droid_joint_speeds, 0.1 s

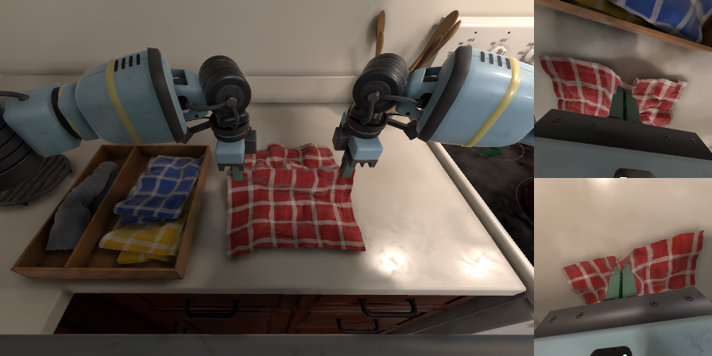R joints 113 37 -94 97 -90 87 -30, 517 -177 992, 5 0 -100, -100 0 -5, 2. L joints 110 21 -89 91 -92 90 -20, 507 65 991, 4 0 -100, 100 0 4, 3. Torso joints 459. Base. Head 0 49. Camera 159 0 1373, 66 0 -75, 0 -100 0

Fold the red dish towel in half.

[0.21, 0.06, 0.15, 0.08, 0.06, 0.13, 0.02, 1.00, 0.21, 0.00, 0.12, 0.01, 0.04, 0.12, 0.00, 0.95, 0.000, 0.000, 0.000, 0.00, 0.00, 0.00]
